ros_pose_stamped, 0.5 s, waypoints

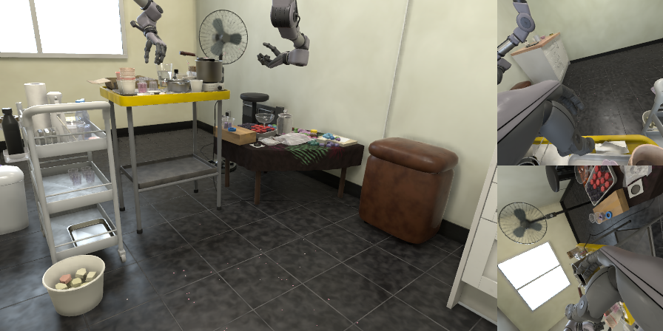R 442 -1 985, -9 86 51, 43 50 -76, 58, tips 15 10 124, 24 83 125, 5 84 125, -11 40 66, -27 38 59. L 87 417 919, -30 4 -95, 11 99 0, 54, tips 15 -12 124, 24 -82 126, 5 -81 125, -11 -40 66, -27 -37 59. Base. Camera -1210 -704 1009, 85 39 -34, 43 -90 4
right_pose: {position: {x: 0.4419, y: -0.0014, z: 0.9848}, orientation: {x: -0.473, y: -0.147, z: -0.170, w: 0.852}}
right_gripper: {position: 0.0583}
right_thumb: {thumb_x: 0.0146, thumb_y: 0.0103, thumb_z: 0.1241}
right_index: {index_x: 0.0238, index_y: 0.0834, index_z: 0.1255}
right_middle: {middle_x: 0.0050, middle_y: 0.0838, middle_z: 0.1252}
right_ring: {ring_x: -0.0113, ring_y: 0.0400, ring_z: 0.0660}
right_little: {little_x: -0.0271, little_y: 0.0376, little_z: 0.0593}
left_pose: {position: {x: 0.0866, y: 0.4166, z: 0.9195}, orientation: {x: -0.056, y: -0.986, z: -0.009, w: 0.155}}
left_gripper: {position: 0.0542}
left_thumb: {thumb_x: 0.0146, thumb_y: -0.0121, thumb_z: 0.1243}
left_index: {index_x: 0.0236, index_y: -0.0818, index_z: 0.1258}
left_middle: {middle_x: 0.0050, middle_y: -0.0810, middle_z: 0.1252}
left_ring: {ring_x: -0.0113, ring_y: -0.0398, ring_z: 0.0657}
left_little: {little_x: -0.0270, little_y: -0.0374, little_z: 0.0592}
base: {forward: 0.0000, left: 0.0000, turn_left: 0.000}

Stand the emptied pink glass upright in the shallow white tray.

finished: true
